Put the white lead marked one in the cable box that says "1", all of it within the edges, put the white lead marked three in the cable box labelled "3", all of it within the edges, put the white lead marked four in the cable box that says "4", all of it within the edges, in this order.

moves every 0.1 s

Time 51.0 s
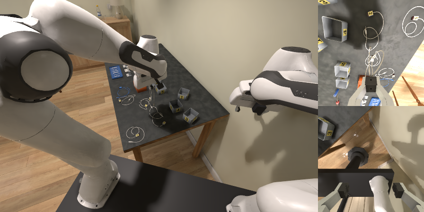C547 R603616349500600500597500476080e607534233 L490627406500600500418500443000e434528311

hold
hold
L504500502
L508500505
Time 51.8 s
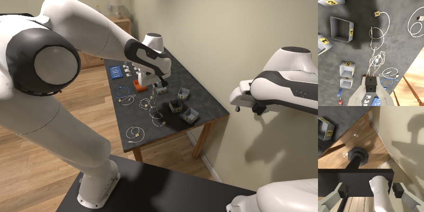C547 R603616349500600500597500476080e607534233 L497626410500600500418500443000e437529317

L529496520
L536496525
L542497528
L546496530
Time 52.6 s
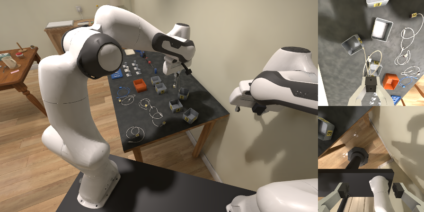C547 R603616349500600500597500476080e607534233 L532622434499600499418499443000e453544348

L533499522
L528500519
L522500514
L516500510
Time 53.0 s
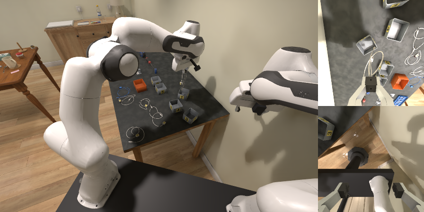C547 R603616349500600500597500476080e607534233 L544622442500600500418500443000e461555357

L509500507
L505500504
L503500501
hold
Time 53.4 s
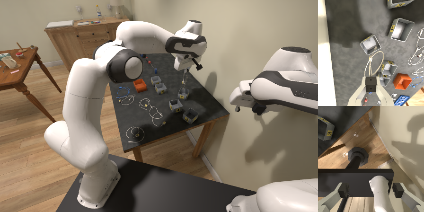C547 R603616349500600500597500476080e607534233 L547622444500600500418500443000e464558359

hold
hold
hold
hold
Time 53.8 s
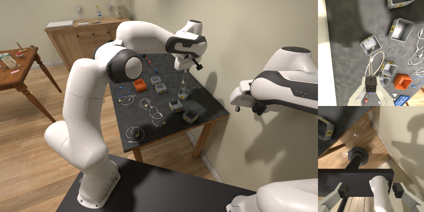C547 R603616349500600500597500476080e607534233 L547622444500600500418500443000e464558359

hold
hold
hold
hold
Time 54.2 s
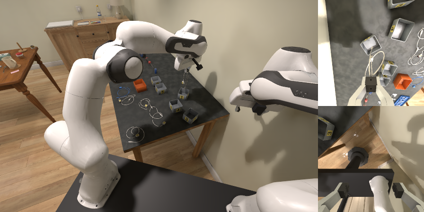C547 R603616349500600500597500476080e607534233 L547622444500600500418500443000e464558358

hold
hold
hold
hold
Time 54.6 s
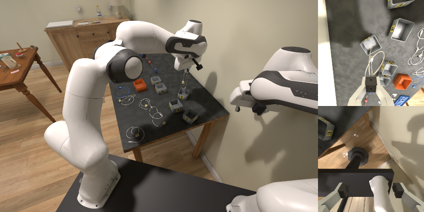C547 R603616349500600500597500476080e607534233 L547622444500600500418500443000e464558358

hold
hold
L500506501
L500513501
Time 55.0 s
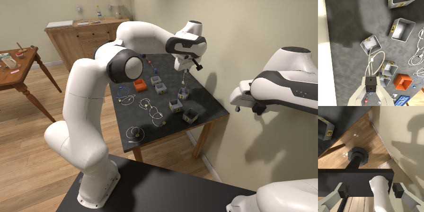C547 R603616349500600500597500476080e607534233 L547624445500600500418500443000e464558359

L500525501
L501533500500502500500
L502539499500511500500
L502539498500522500500
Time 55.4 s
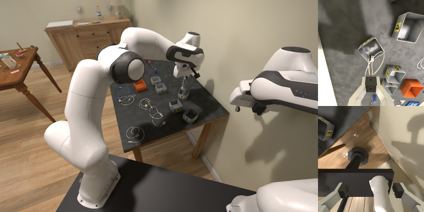C547 R603616349500600500597500476080e607534233 L548639444500600500411500454000e465561361

L501533496500535500500
L501527496500546500500
L500523499500550500500e493509511
L500522500500550500500
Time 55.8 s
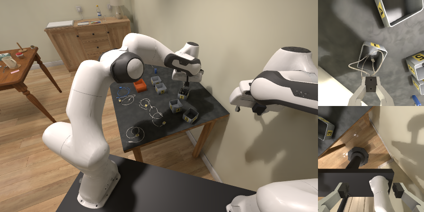C547 R603616349500600500597500476080e607534233 L548650443499600500403499522000e463565365

L499519501500550499500
L500515500500550499500
L500512501500550500500
L500511500500550500500
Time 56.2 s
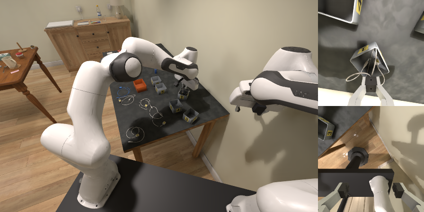C547 R603616349500600500597500476080e607534233 L548657443500600500447500585000e461570369

L500510500500550499500
L499510500500549500500
L500510500500549500500e493510509
L501510499500550500500e492511510
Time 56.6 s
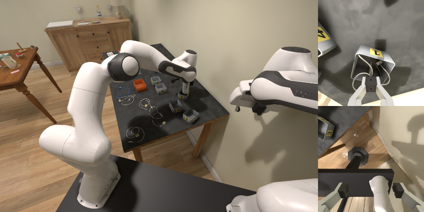C547 R603616349500600500597500476080e607534233 L548661443500600500523500597000e458573373

L499510501500550500500
R500500500 L500510500500550500500
L501509500500550500500
L501509501499549500500
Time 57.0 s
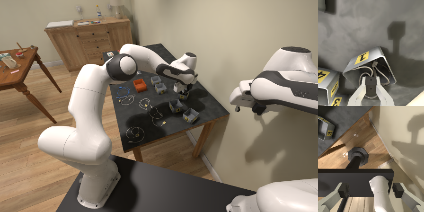C547 R603616349500600500597500476080e607534233 L549665443500600500585500553000e456578376

L501508502499549500500
L503506502500550499500
L504504502500550499500
L503505502500549500500
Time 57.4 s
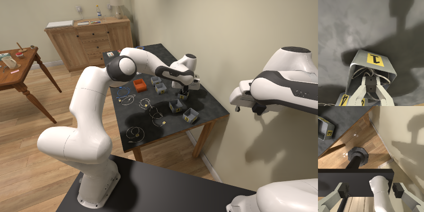C547 R603616349500600500597500476080e607534233 L550668444500600500597500477000e455582378

L503505503500545500500
L502504502500539500500e498511505
L498506498500532500500
L494508494500526500500
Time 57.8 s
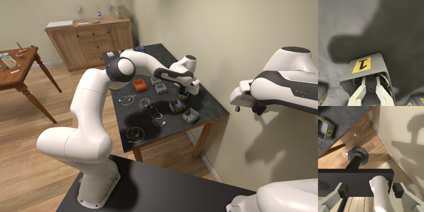C547 R603616349500600500597500476080e607534233 L549670444500600500569500428000e454586380

L494508493500517500500
L496507494500509500500
L497504498
L499501499
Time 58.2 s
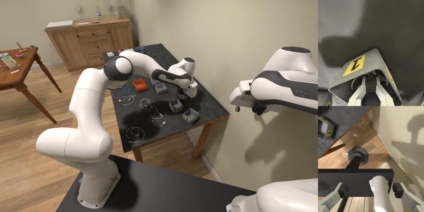C547 R603616349500600500597500476080e607534233 L548673442500600500559500420000e451586381

hold
hold
hold
L500500500500500500513
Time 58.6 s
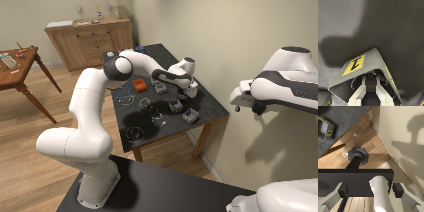C547 R603616349500600500597500476080e607534233 L548673442500600500560500420000e451586381

hold
hold
hold
hold
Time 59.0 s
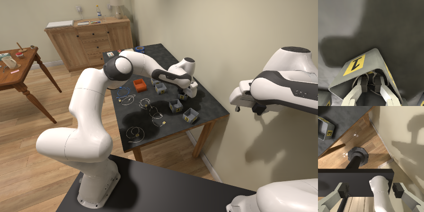C547 R603616349500600500597500476080e607534233 L548673442500600500560500420013e451586381

hold
hold
L500495500500497500500
L500488500500492500500
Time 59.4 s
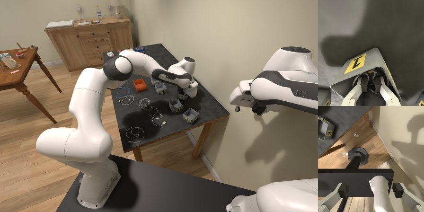C547 R603616349500600500597500476080e607534233 L548671442500600500563500422013e451585380

L500475500500485500500
L500464500500479500500
L500457501500476500500
L500459500500476500500
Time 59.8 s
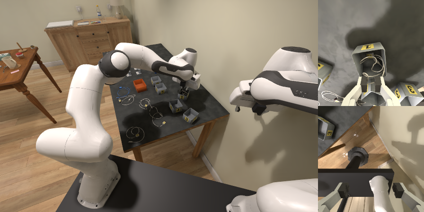C547 R603616349500600500597500476080e607534233 L548655442500600500584500446013e451577378

L500469500500481500500
L500481500499489500500
L500492500499495500500
hold
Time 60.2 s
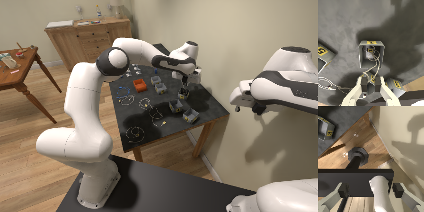C547 R603616349500600500597500476080e607534233 L548648442500600500592500460013e451573375

hold
hold
hold
hold
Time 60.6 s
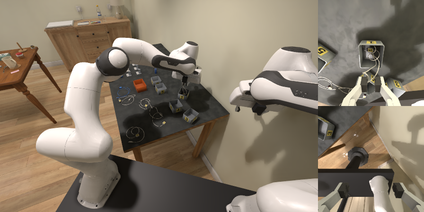C547 R603616349500600500597500476080e607534233 L548648442500600500592500460013e451573375

hold
hold
hold
hold
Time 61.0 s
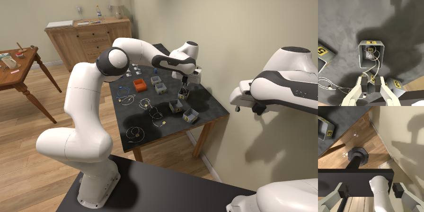C547 R603616349500600500597500476080e607534233 L548648442500600500592500460013e451573375

hold
hold
hold
hold
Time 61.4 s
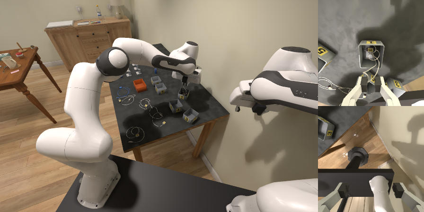C547 R603616349500600500597500476080e607534233 L548648442500600500592500460013e451573375

hold
hold
hold
hold
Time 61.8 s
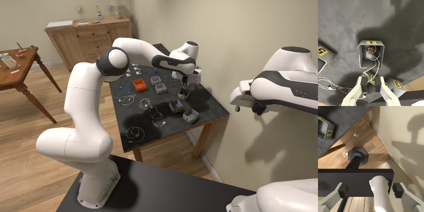C547 R603616349500600500597500476080e607534233 L548648442500600500592500460013e451573375

hold
hold
hold
hold
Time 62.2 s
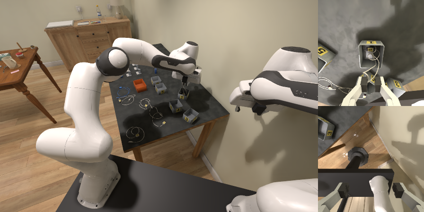C547 R603616349500600500597500476080e607534233 L548648442500600500592500460013e451573375

L500505500500503500500
L500511500500507500500
L500520500500511500500e498511506
L500525500500515500500e498515508
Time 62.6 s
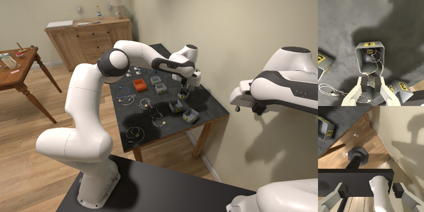C547 R603616349500600500597500476080e607534233 L548654442500600500586500448013e450575377

L499530500500518500500
L500530501500518500500
L500530500500518500500
L500528500501517500500
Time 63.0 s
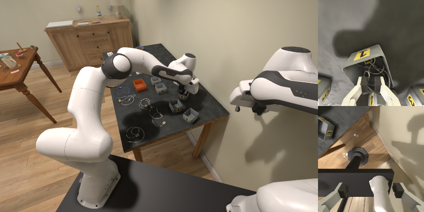C547 R603616349500600500597500476080e607534233 L548667442500600500568500426013e451582380

L500521500500513500500
L500513500500508500500
L500506500
hold
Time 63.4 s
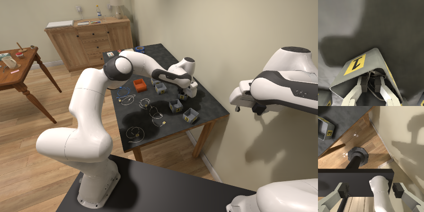C547 R603616349500600500597500476080e607534233 L548672442500600500560500420013e451586381

hold
L500500500500500500493
L500500500500500500493
L500500500500500500493
hold
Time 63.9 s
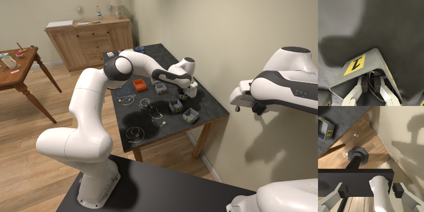C547 R603616349500600500597500476080e607534233 L548672442500600500560500420003e451586381

L500500500500500500495
hold
hold
hold
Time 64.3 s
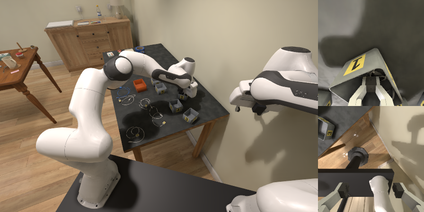C547 R603616349500600500597500476080e607534233 L548672442500600500560500420000e451586381

hold
hold
L500500500500500500513
hold
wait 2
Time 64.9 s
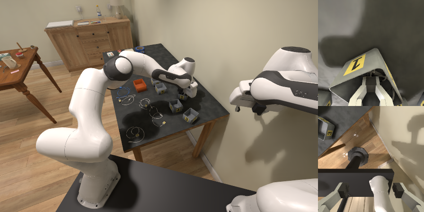C547 R603616349500600500597500476080e607534233 L548672442500600500560500420005e451586381

hold
hold
hold
hold
L500495500500492500509
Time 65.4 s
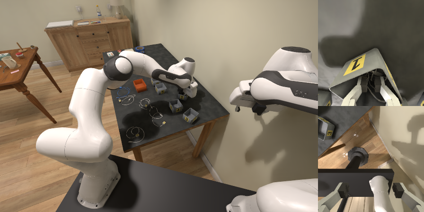C547 R603616349500600500597500476080e607534233 L548672442500600500561500421018e451586381

L500488500500483500500
L500479500500472500500
L500474500500464500500
L500477500500468500500
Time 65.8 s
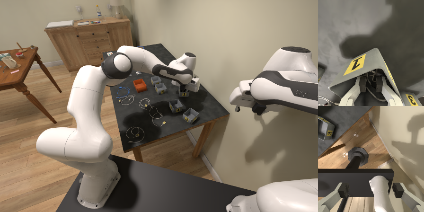C547 R603616349500600500597500476080e607534233 L548663442500600500590500456018e452580379

L500485500500479500500
L500494500500490500500
hold
hold
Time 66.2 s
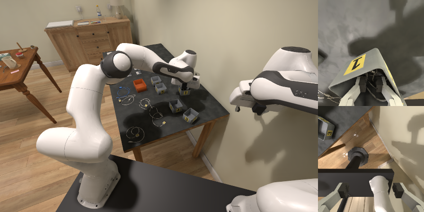C547 R603616349500600500597500476080e607534233 L548660442500600500595500469018e452577377

hold
hold
hold
L499504500500505500500
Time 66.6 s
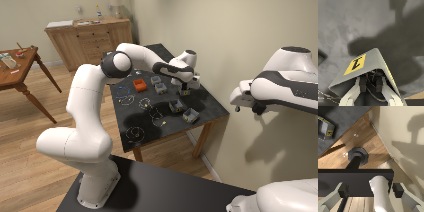C547 R603616349500600500597500476080e607534233 L548661442500600500595500467018e452577377

L500508500500511500500
L500512500500518500500e498510505
L500514500500522500500e497512506
L499516501500523500500
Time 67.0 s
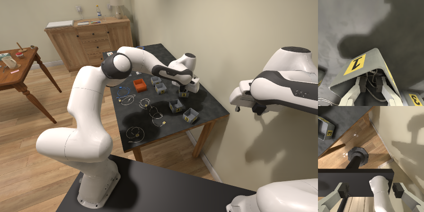C547 R603616349500600500597500476080e607534233 L548665442500600500584500445018e451581379

L501515500500523500500
L501513500500520500500
L500511500500516500500
L500508500500510500500
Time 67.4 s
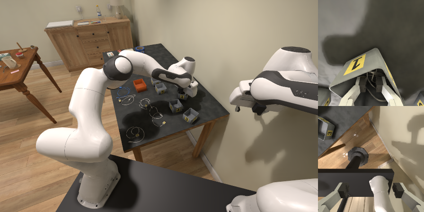C547 R603616349500600500597500476080e607534233 L548672442500600500561500421018e451585380

L500504500500504500491
L500501500500501500491
L500501500500500500491
hold
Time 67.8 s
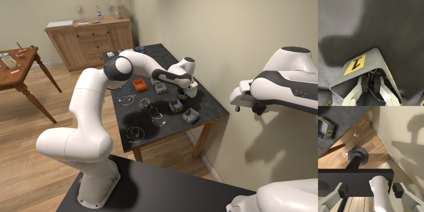C547 R603616349500600500597500476080e607534233 L548672442500600500560500420008e451586381

L500501500500500500494
L500500500500500500492
hold
hold
hold
